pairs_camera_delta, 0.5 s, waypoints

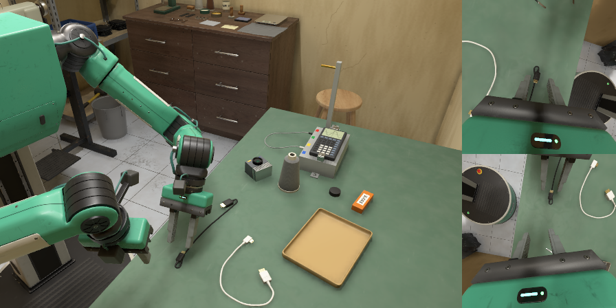R -189 198 711, 9 60 79, 99 1 -12, 40. L -118 200 855, -17 98 12, -94 -20 29, 36. Camera 1501, 0 -82 -57

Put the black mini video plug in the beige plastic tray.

R: position x=+0 y=+0 z=+0 | L: position x=-2 y=+34 z=+3 rotation rx=-0.3 ry=+5.8 rz=+4.0
